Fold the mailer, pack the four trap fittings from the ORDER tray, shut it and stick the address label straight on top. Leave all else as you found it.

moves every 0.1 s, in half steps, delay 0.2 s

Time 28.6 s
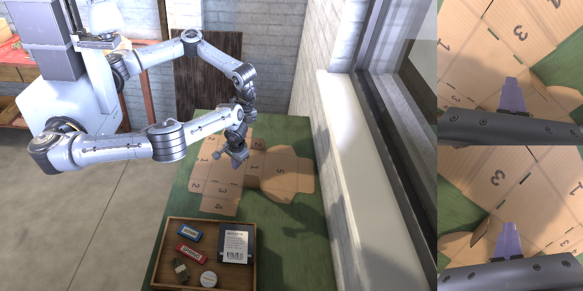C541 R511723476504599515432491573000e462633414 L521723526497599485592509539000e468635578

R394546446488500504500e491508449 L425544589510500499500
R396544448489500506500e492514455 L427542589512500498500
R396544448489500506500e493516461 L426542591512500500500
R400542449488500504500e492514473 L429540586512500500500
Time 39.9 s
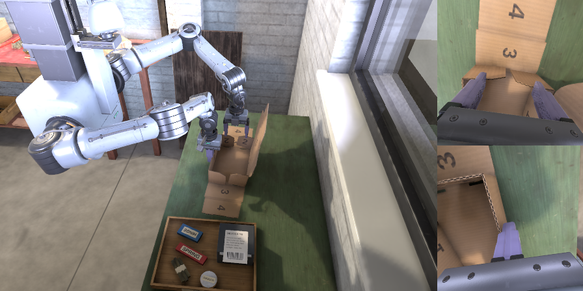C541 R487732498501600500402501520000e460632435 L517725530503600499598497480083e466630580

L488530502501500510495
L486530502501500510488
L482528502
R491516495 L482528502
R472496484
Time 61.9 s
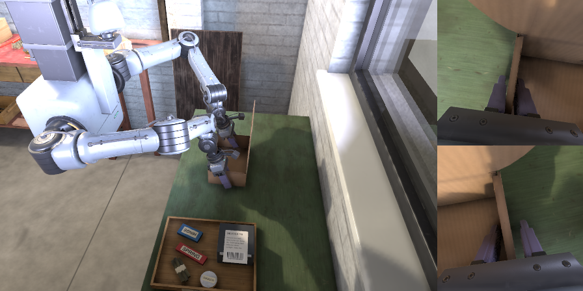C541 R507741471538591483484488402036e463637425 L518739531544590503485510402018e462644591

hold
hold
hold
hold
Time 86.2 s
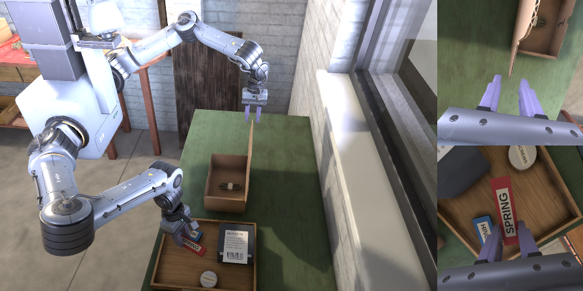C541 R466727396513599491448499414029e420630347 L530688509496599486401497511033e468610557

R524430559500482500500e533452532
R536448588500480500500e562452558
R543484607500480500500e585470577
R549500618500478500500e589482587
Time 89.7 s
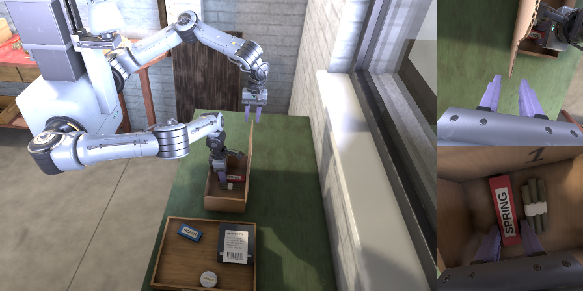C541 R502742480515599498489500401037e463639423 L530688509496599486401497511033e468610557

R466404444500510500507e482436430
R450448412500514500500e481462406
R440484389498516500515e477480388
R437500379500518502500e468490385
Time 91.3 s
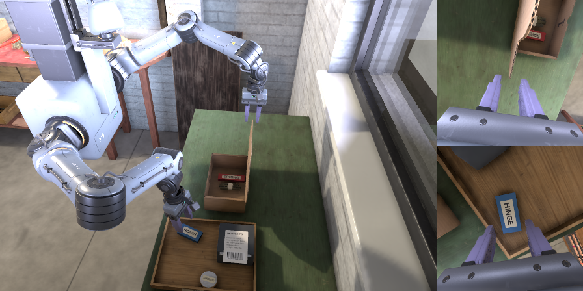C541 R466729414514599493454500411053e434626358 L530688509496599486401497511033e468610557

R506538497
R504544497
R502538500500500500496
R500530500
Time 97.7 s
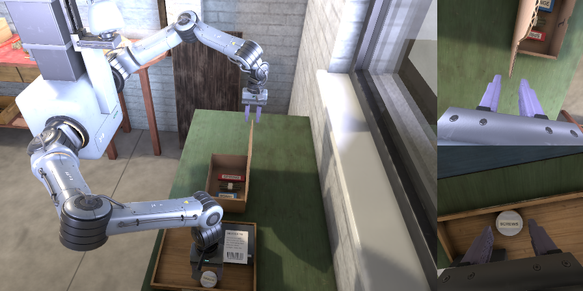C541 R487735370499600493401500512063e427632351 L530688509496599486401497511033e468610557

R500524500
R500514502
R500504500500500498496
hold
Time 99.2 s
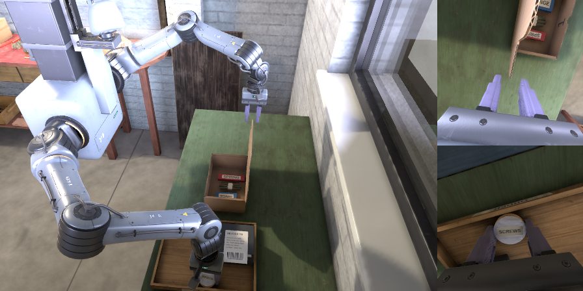C541 R487737370500600500402500520052e424636348 L530688510496599486401497511033e468610557

R508434570500486502500
R514476605500474500500
R517498621500464500500e559482550
R517502623500460500500e562482558
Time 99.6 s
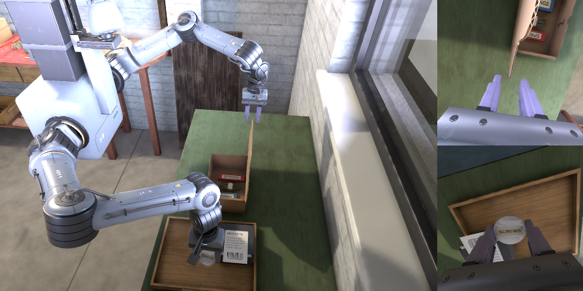C541 R488715378500600500401500515052e423626350 L530688509496599486401497511033e468610557

R517502621500458500500e561488560
R519502621502458500500e560488568
R519502621502458500500
R519502623500458500500
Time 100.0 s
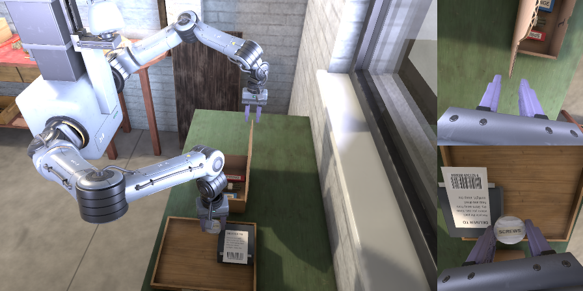C541 R492715405500600499401500486052e437623362 L530688509496599486401497511033e468610557

R517502623500458500500
R516502619500460500500
R518512617500464500500e543504595
R517528607502472500500e537512592
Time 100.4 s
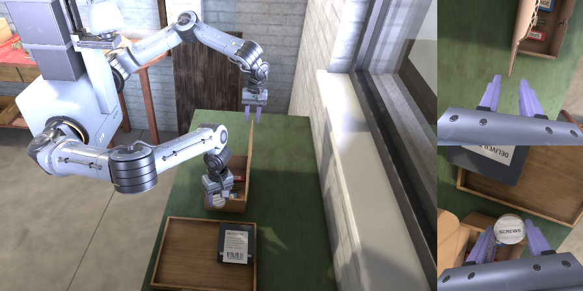C541 R496716432500600499411500455052e450622380 L530688509496599486401497511033e468610557

R515566567502486500500e529536565
R511598523500496500500
R506588501
R502558498500500498510
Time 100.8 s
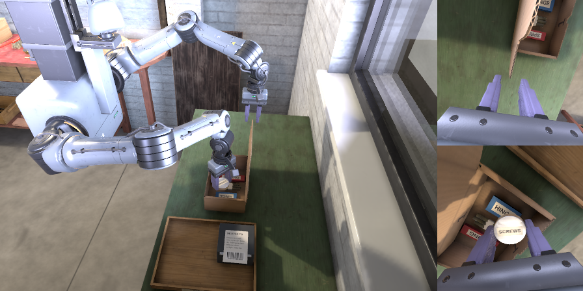C541 R500724454500600500422499437052e458625399 L530688510496599486401497511033e468610557

R502534498500500498507
R500518498
R500506498
hold
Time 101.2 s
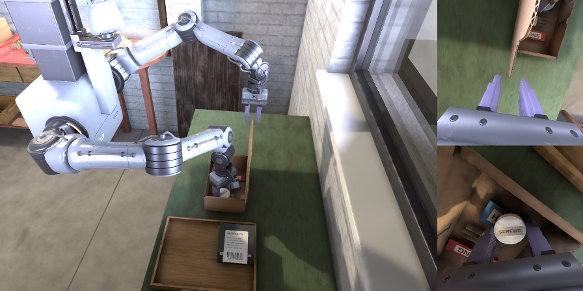C541 R500738454500600500422500437056e461635402 L530688509496599486401497511033e468610557

hold
hold
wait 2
R498466500
R498434500
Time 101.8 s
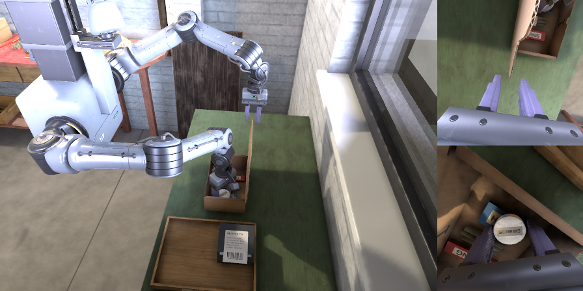C541 R500739454500600500422500437059e461635402 L530688509496599486401497511033e468610557

R497422496
R495424495e486452486
R492426487500492502500e481448480
R490430473502480500500e476448469
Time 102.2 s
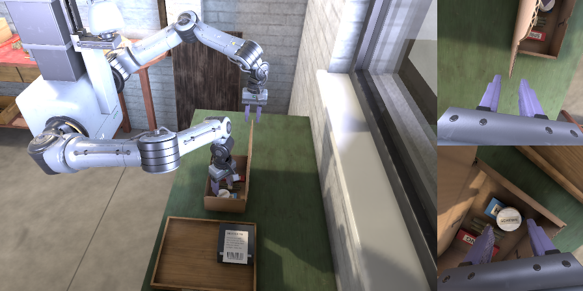C541 R500725454501600500422500437059e459628399 L530688509496599486401497511033e468610557

R488438459502452498500e470452456
R487446447501424496496e462452447
R484450444503410494500e456454442
R484452442503408494500e452456442
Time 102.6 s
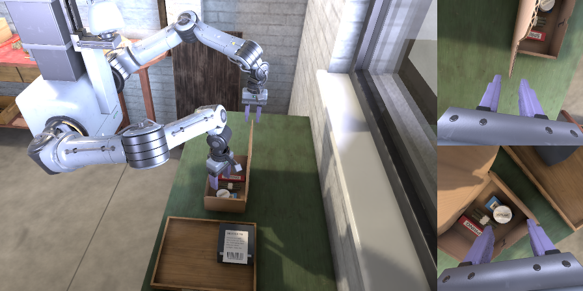C541 R497710447502600501442502419059e454617393 L530688509496599486401497511033e468610557

R486454441503410495500e450460446
R488452443503408495496
R503450447503408494500
R522450453503408494496
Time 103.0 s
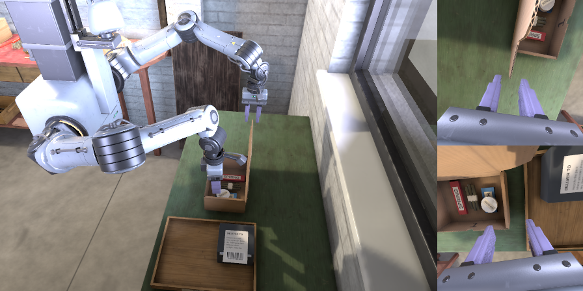C541 R494700434504600506508506400051e443607380 L530688509496599486401497511033e468610557

R543456464501408494500
R561464475501408494496e512490527
R571474486503410494500e531508538
R574484494503412495496e539512551
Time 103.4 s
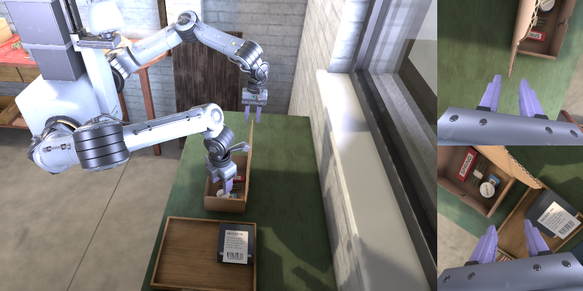C541 R500689424503599511571505430043e436601376 L530688509496599486401497511033e468610557

R575500500501426496500e545518562
R569510505501448496496e545524562
R543510504501472496500
hold
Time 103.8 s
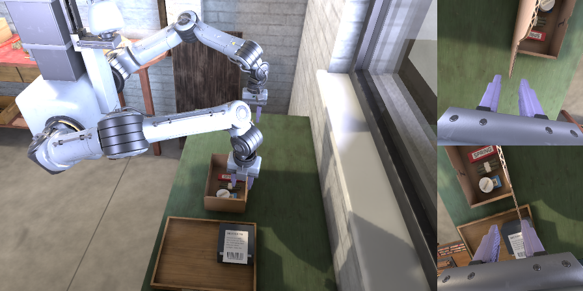C541 R517687423499599514598504481035e444604387 L530688509496599486401497511033e468610557

hold
hold
R500520502500500500491 L499520496500500500494
R499540504500500500484 L497542492500500500487
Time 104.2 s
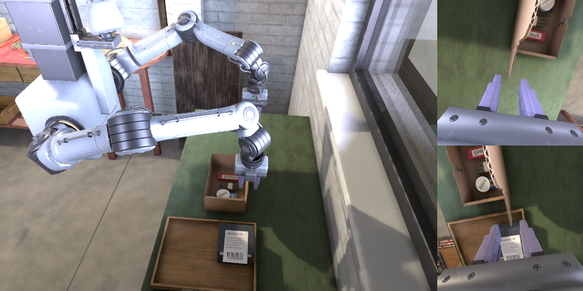C541 R520688423499599514599502489035e448606391 L530688509496599486401497511033e468610557

R497550505 L495550493
R499544504500500500480 L497544492500500498467
R500526502 L499526494
L500508498500500500500
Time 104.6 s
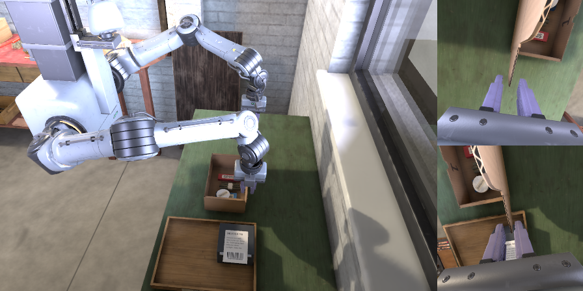C541 R520696424499599514599503489013e449609390 L529696508496599486401497511020e470614558

hold
R496504503500504500500 L496500501500496500500
R486504504498522500500 L488500500500478500500
R476504505498542500500 L480500499502458500500
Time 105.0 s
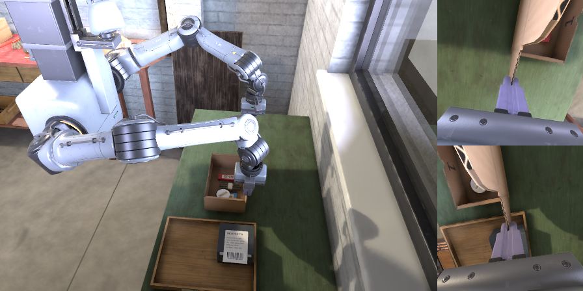C541 R520698424499599514599502489002e450611390 L529698508496599486401498511002e470615558

R479504507498552500500 L479500497502448500500
R487504510498554502500 L487500492500446502500
R499504510498554502500 L498500486500446502500
R509504509498554500500 L505500481500446500500
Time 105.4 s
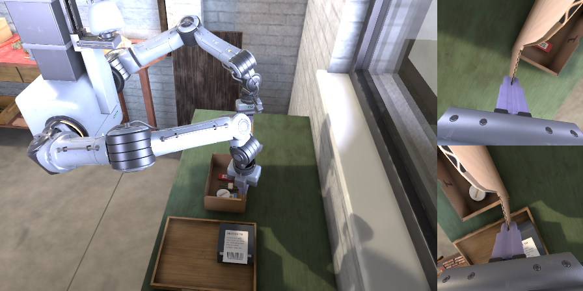C541 R516698425504599513591502459002e448611384 L526698507501599487402498479002e469616564

R516504510498554498500 L511500476500448498500e503494481
R520502511500554498500 L517498473500448498500e502488473
R524502513500556498500 L520498471500448498500
R526502515498556498500 L520498471500448498500
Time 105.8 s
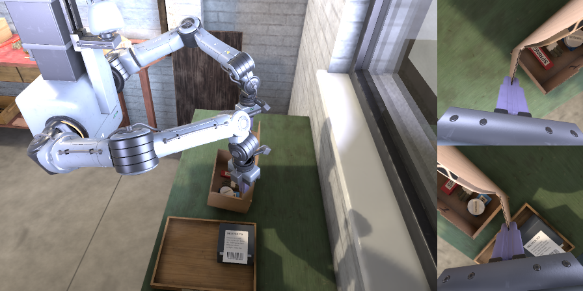C541 R518698427507599509568502427002e449614385 L527698504505599489419498442002e470617562

R528502516498556498500 L522498469500448498500e506496459
R530502516500554498500 L524498466502448498500e505494451
R531502518500554498500 L524498466502448498500e507504449
R531502520498554498500e515500550 L522500467500448498500e509518450
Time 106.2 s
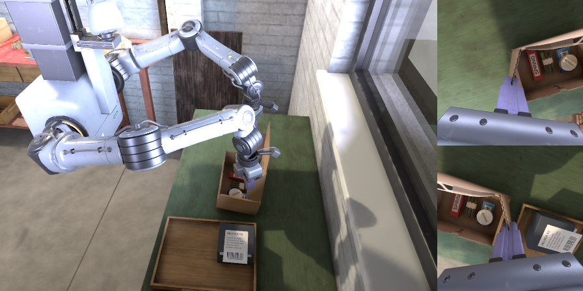C541 R523698431510599505533501406002e452616390 L531698497509599493448499415002e472617554

R525504523498554498500e513498551 L518500469500448498500
R517506522497550494500e509502535 L510502472499452496500
R498514512498532482500e494506473 L494510485498470482500
R478522505497512466500e483512422 L475518497496490468500
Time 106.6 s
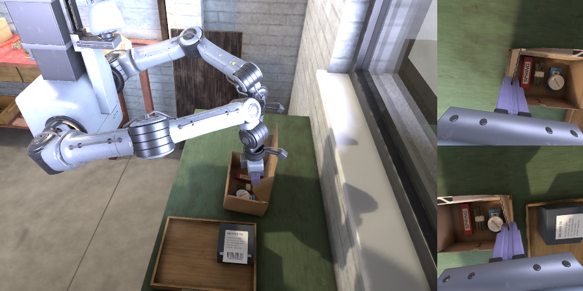C541 R528698435511599499493500400002e456617400 L535698491511599498486500401002e473619542

R468530502496502458500 L464526503497500460500
R466536503496500456500 L462532503496500456500
R466540503496500454500 L464536505496502454500
R468544500494496454500 L469540506496506454500
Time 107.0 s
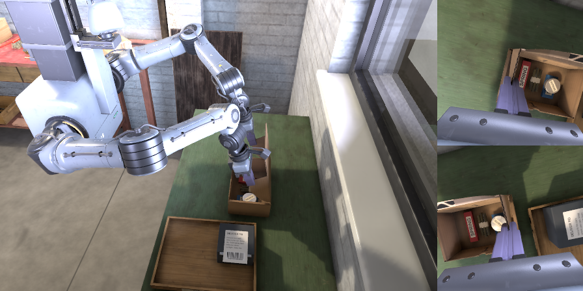C541 R524702437536593495485501401002e453618389 L530702490537593497494499400002e473620553

R472546500492494455500 L473542506498506454500
R476548499492494455500 L476544505500506454500
R480548499492496455500 L480546505500506454500
R484550498491496453500e523548521 L486546504500504454500
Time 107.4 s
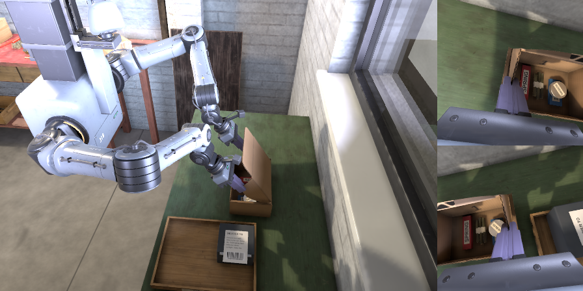C541 R517711437567574492488500401002e450623380 L523711491567574493491499400002e472625562

R488538500495498464500 L490536501499502464500
R494518499498500484500 L494516501498502484500
L500502500499500496500
R500502500 L502498500
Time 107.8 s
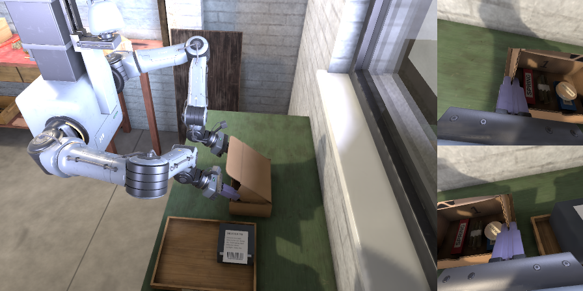C541 R514720437586550491490499400002e454632383 L520720492586550490488501401002e475635558

hold
hold
L500498500500500500518
hold
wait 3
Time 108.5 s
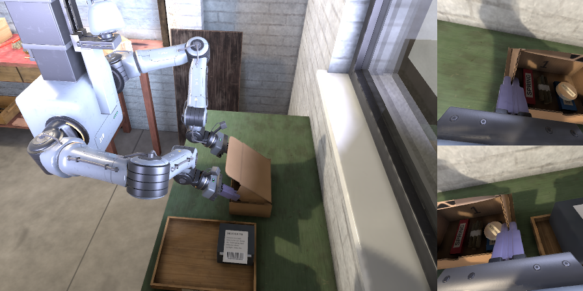C541 R514720437586550491490499401002e454633383 L520720492586550490488502401002e475636557

hold
hold
hold
L480490503501506504500
L444468506504518516500e483450539
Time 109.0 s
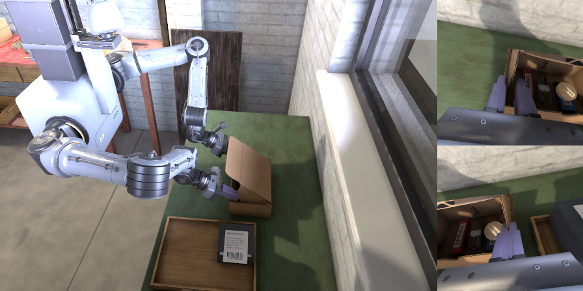C541 R514720437586550491490499401002e454633383 L520720492586550490488501401020e475636557

R500500500500500500500 L426454506508532529500e464422574
L425450496512548545500e444430609
L434444487511544551540e448456594
L453432482508512545540
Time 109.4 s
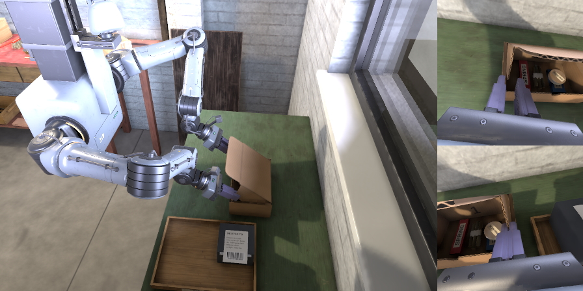C541 R514720437586550491490498400002e454633383 L511714492578560481475502403020e471626566

R500500500 L475426483510482541540
L496424482512468541540
L513434480514466541540
L533458475513466539540e506458410
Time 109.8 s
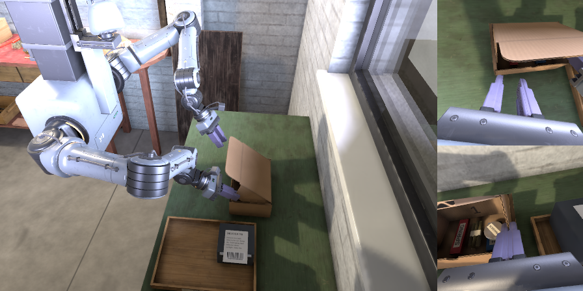C541 R514720437586550491490498400002e454633383 L500700489550584478464498407034e465613573

L535492477511472533500e506472414
L509536489504484518500e512502452
L488564498e516526486
L490568497e517532494
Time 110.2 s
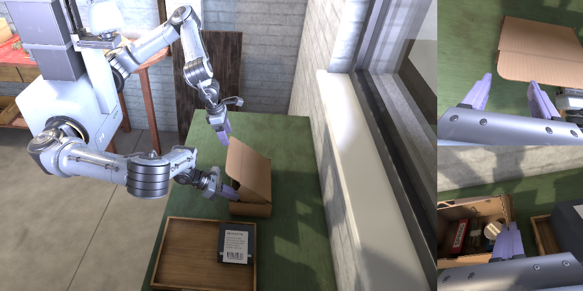C541 R514720437586550491490498400002e454633383 L505691485527596496487500401072e466604555

L500552498
L504526497
L510496501498500500500
L529454506488500504500
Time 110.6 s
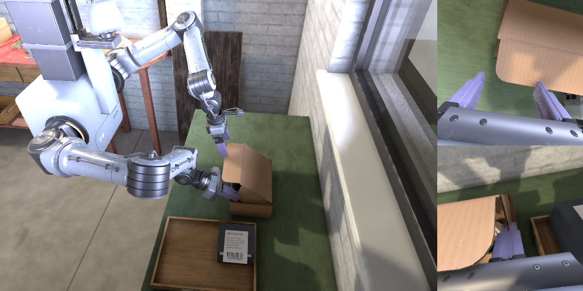C541 R515720436586550490490498401002e454633383 L503703485525597497489499401088e468609553

L558438510477500507500
L590468512467502513500
L606512510464502515500
L605546504462502515500
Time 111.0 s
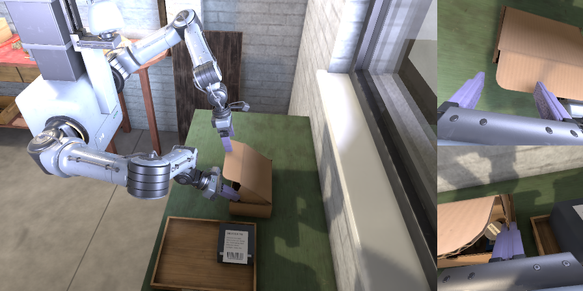C541 R514720437586550490490498401002e454634383 L510695485521597488489490401088e467609560

L590570496465502513500
L564588483477502507500
L539588472488500504500
L519564475
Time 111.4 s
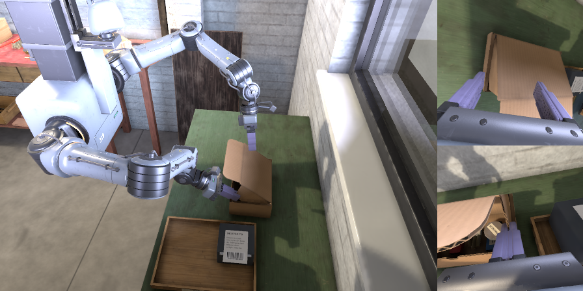C541 R514720437586550490490498401002e454633383 L532703486509592462490463408088e472624564

L506540485496500499500
L501536496486500500500
R498500502500500500518 L494538503482500502500
L489530506
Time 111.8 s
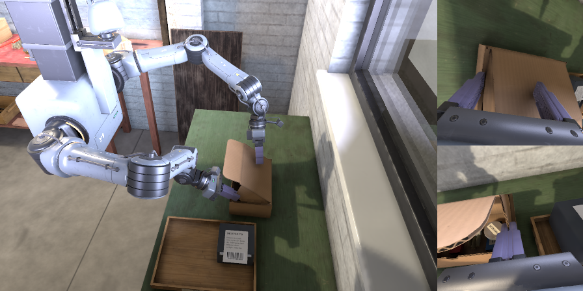C541 R514720437586550490490498401002e454633383 L538716481508589456490456411088e475634559

L488530502
hold
hold
hold
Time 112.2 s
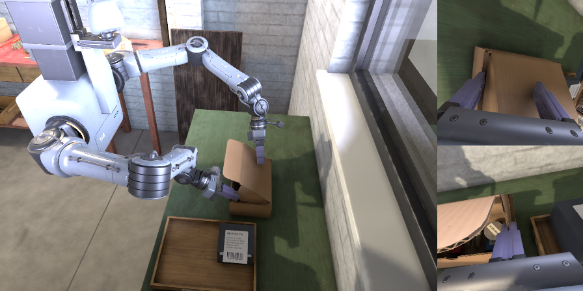C541 R514720437586550490489498401002e454634383 L539718481508585448491449414087e475638562

R484494500501492506500
R452478505499476522500e462456443
R425466514497460539500e436444414
R418470532495444551500
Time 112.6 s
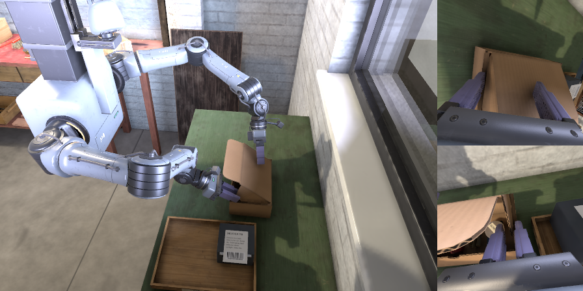C541 R514719437585551492492498400020e453632382 L539718481507586449491449414086e475638562

R427476544503456552490e451460452
R452474545520510542500e500502500
R473472542530558530480e534508544
R484472543534578526500
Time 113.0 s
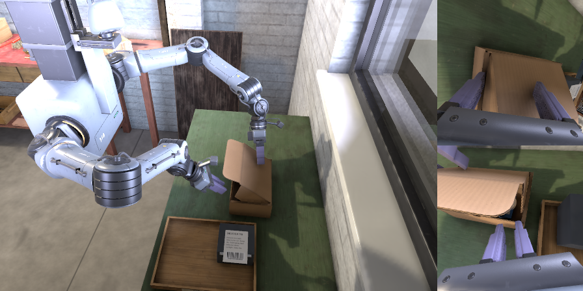C541 R498713443563576516525500403020e441621368 L539718481508586449491450414087e475637562

R488472542534580526500
R492476544532580526500
R494480545532580526500e523466576
R499484549532580524500e517468568
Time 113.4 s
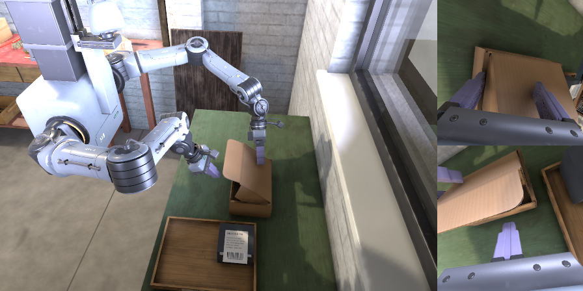C541 R495706452551585507472525407000e448620379 L539718481507586449491449414086e475638562

R505488548532580524500e514480559
R509494549532580524500e513490551
R511494547532580524500e510494543
R511494547534580524500e509498535
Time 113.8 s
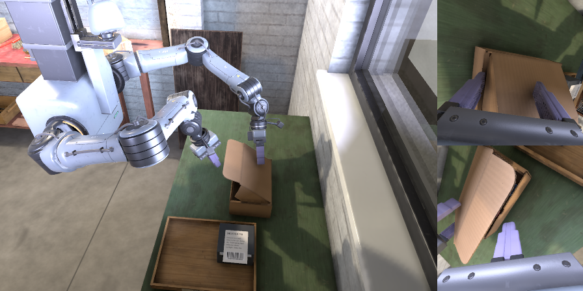C541 R495702463537593502421533449000e453614394 L539718481508586449491449414086e475638562

R510494541529566520500e507504523
R503498522516534510500e505508509
R497502505505510503500
hold
